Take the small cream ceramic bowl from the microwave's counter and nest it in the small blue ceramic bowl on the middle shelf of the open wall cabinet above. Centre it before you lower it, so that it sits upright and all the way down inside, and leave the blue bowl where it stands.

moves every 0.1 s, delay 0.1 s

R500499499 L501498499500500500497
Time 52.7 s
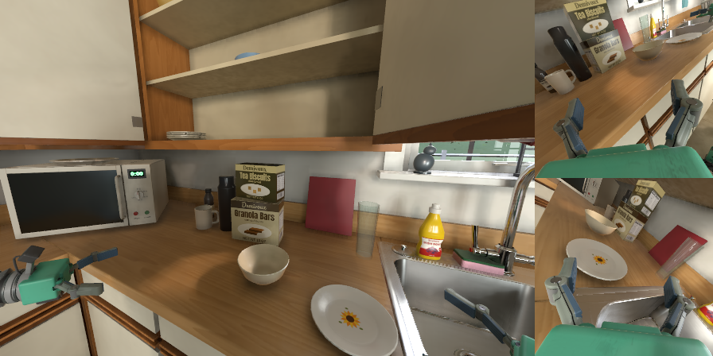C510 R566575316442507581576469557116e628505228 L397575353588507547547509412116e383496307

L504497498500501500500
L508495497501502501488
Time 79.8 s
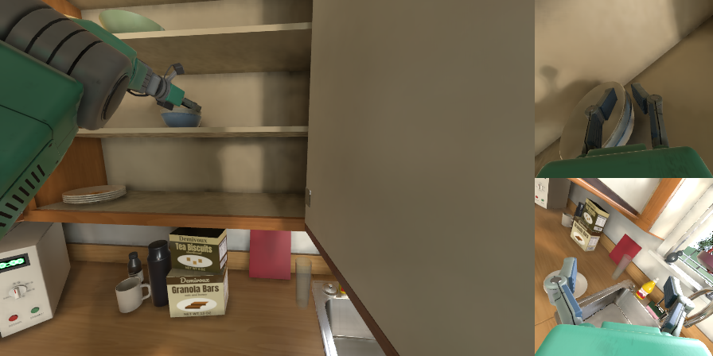C510 R566575315442507581576469557116e628505227 L428462426537519591584534458026e438479302

L511485461500509500500
L511490452500511500505
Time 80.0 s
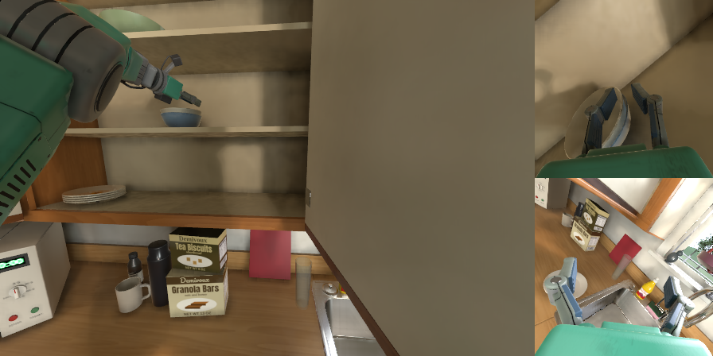C510 R566575315442507581576469557116e628505227 L430459418542519588582534453026e440476297

L511494447500513500500
L511496447500514500503
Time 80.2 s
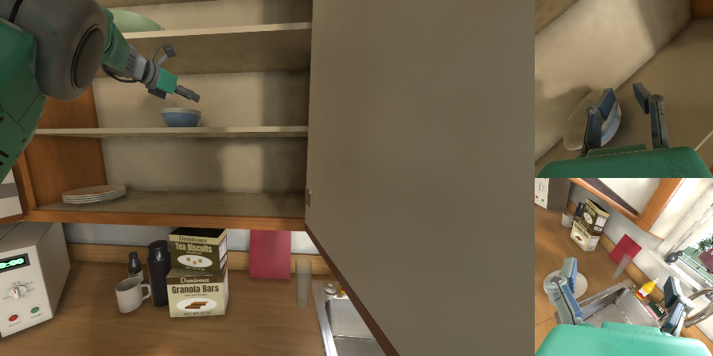C510 R565575315442507581576469557116e628505227 L432458408550519585577534447031e440472289

L510497449500514500500e500489472
L508498458500512501500e500493479
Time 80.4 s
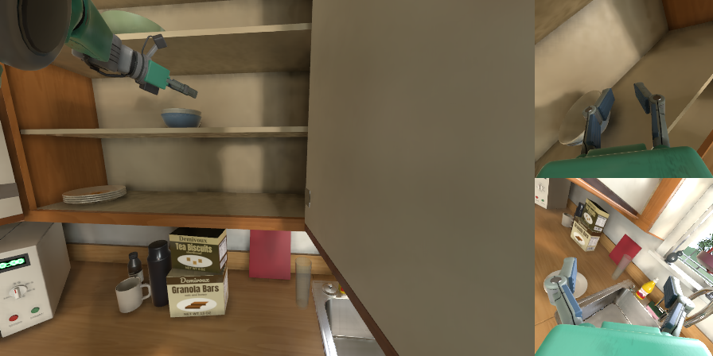C510 R566575315442507581576469557116e628505228 L434458397558518579572534439034e441469281

L506498471499509501500e499495487
L504499484499506500500
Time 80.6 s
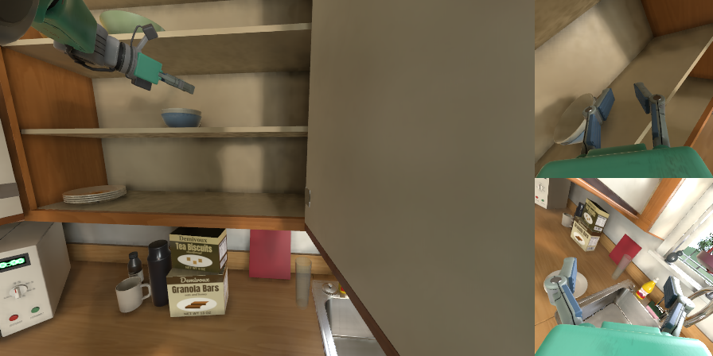C510 R566575316442507581576469557116e628505228 L436457391563519575568535435034e441467278

L501500493
L499499498
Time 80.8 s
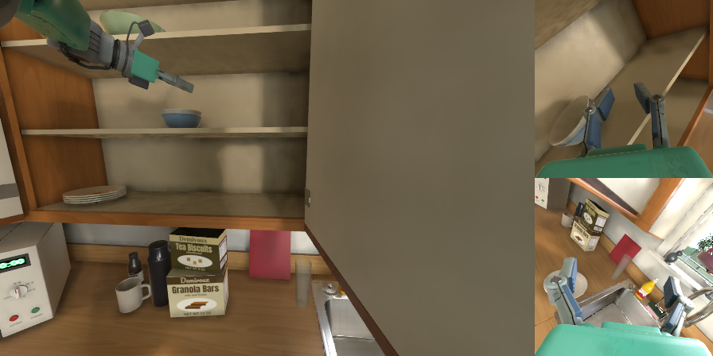C510 R566575316442507581576469557116e628505228 L436458389565519574566534433034e440467277

hold
hold
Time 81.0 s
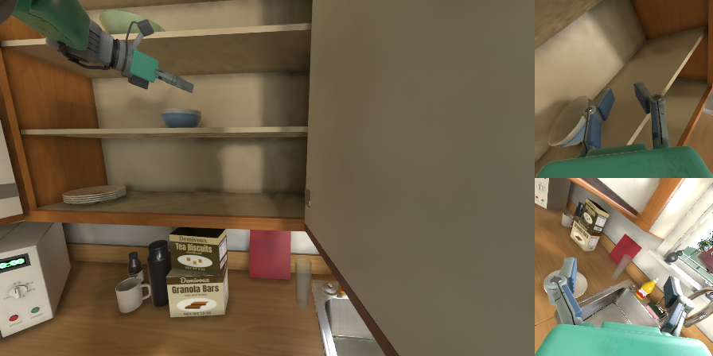C510 R566575316442507581576469557116e628505228 L436458389565519574566534433034e440467277

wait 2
L497499499
hold
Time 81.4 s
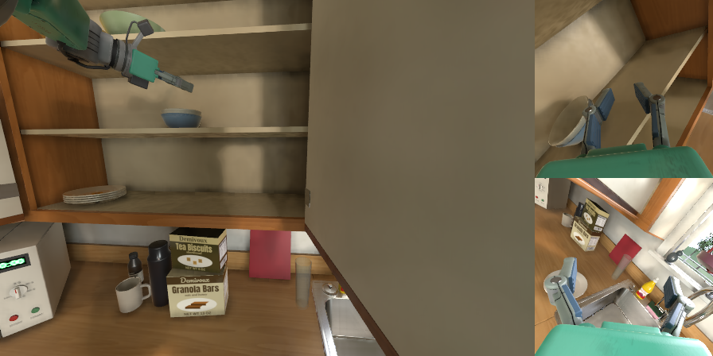C510 R566575316442507581576469557116e628505228 L436458389565519574566534433034e440467277

L498499499
hold
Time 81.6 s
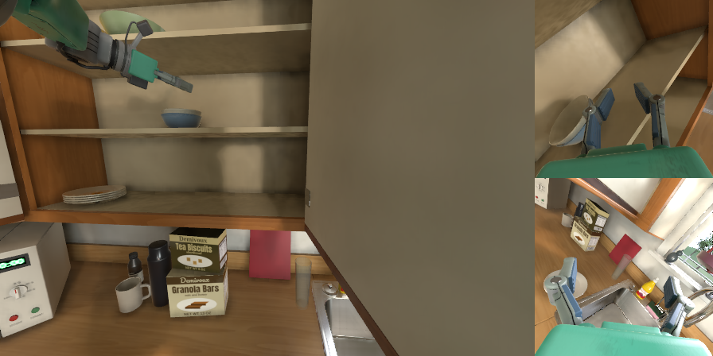C510 R566575316442507581576469557116e628505228 L435458390565519574566534433034e440467277

hold
hold
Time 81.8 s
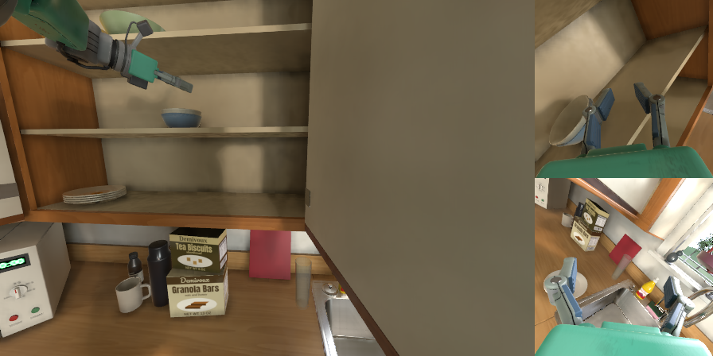C510 R566575316442507581576469557116e628505228 L435458390565519574566534433034e440467277

hold
hold
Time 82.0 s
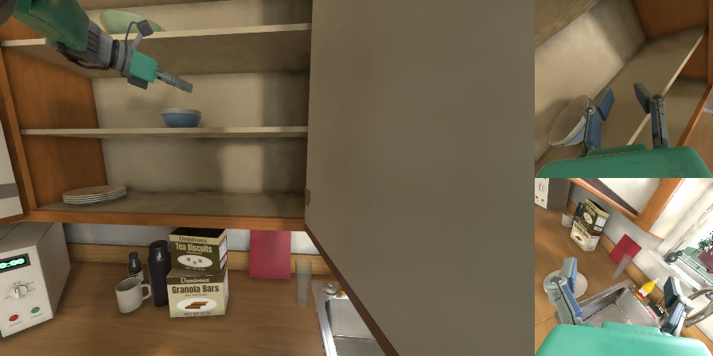C510 R566575316442507581576469557116e628505228 L436458390565519574566534433034e440467277

hold
hold
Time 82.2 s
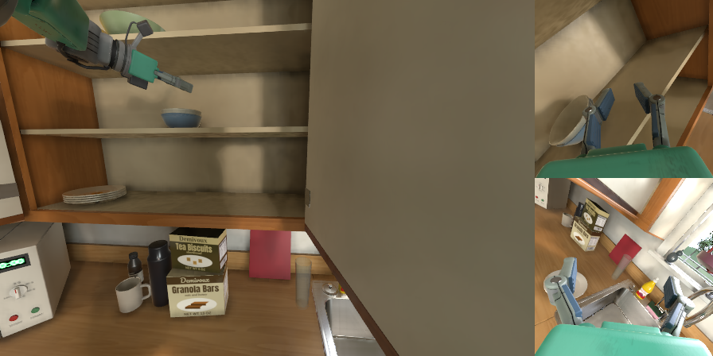C510 R566575316442507581576469557116e628505228 L435458390565519574566534433034e440467277

hold
hold
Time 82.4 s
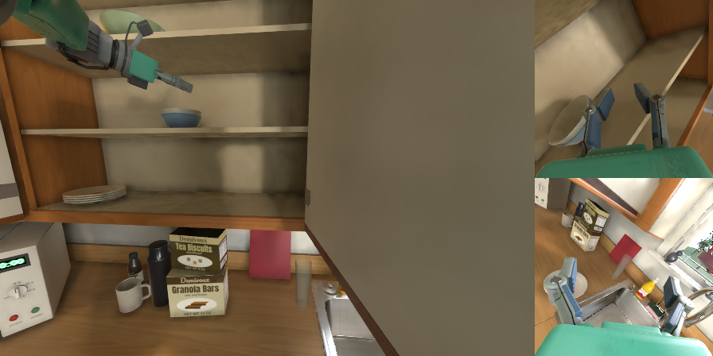C510 R566575316442507581576469557116e628505228 L435458390565519574566534433034e440467277

done
